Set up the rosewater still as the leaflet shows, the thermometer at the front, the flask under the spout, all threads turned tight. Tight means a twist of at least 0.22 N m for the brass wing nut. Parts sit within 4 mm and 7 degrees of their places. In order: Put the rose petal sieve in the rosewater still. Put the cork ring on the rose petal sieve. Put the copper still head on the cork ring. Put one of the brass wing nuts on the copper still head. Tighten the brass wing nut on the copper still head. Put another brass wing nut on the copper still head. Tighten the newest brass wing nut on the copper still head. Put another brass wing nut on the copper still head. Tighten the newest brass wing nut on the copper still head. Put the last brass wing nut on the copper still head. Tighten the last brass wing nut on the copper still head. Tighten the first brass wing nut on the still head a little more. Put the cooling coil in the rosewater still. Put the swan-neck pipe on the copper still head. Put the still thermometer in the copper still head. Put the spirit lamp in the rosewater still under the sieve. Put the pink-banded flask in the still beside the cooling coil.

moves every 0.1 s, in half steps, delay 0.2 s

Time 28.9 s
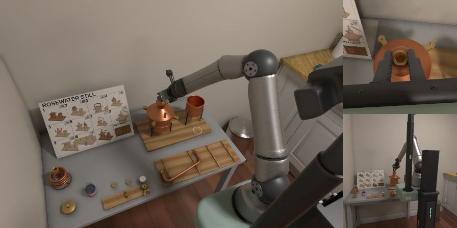C544 R501690473461575553580500560023e571585393

hold
hold
R501498498
R506482492
R509466487499502502500
R507460480495506504500
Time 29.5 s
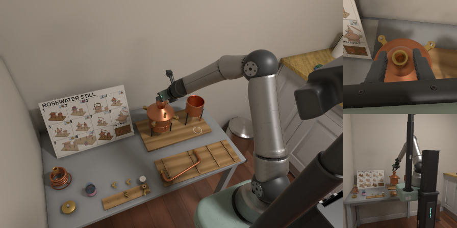C544 R501690473461575553580500560040e571585393

R502470474489510509500
R491492459477520515500
R481516441466530522500
R475532432462534524500
R473540426461536523500
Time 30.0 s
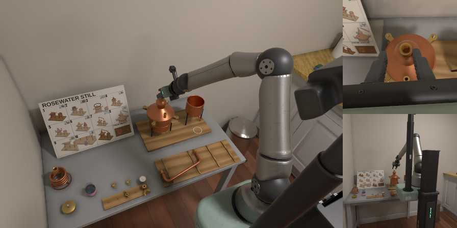C544 R501682466460577549585512551040e580582391

R471548424459536522500
R471554422459536519500
R471556422460538518500
R470556419459538515500
R471560417458538514500
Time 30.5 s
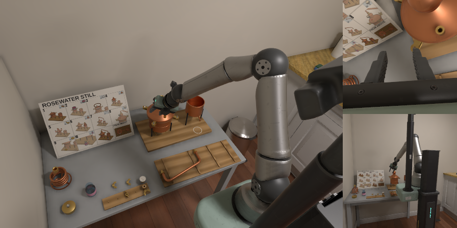C544 R494694445457584533590543509040e575583391

R470562419459540512500
R469564418459540509500
R469566418460540508500
R471566422458540507500
R467568419458540504500
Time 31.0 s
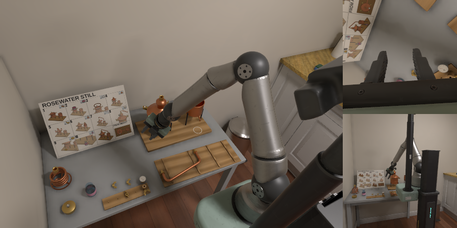C544 R485711422455588516577547457040e563588392

R469572423459540502500
R468574422460540500500
R467576426460540498500
R468578435460538498500
R474570451470528498500
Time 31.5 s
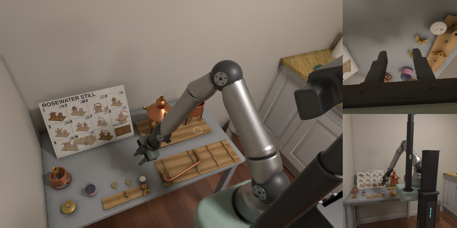C544 R476731400455589498549523416040e548600398

R481552471481518499500
R491528486491508499500
hold
R500500500500500500500
hold
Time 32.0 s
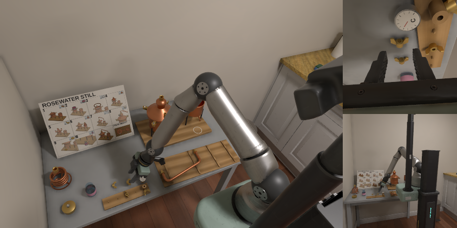C544 R470747389455588487528500404040e539616405

R498504499
R493520500500506500500
R487540498500512500500
R486546495500510500500
R490538497
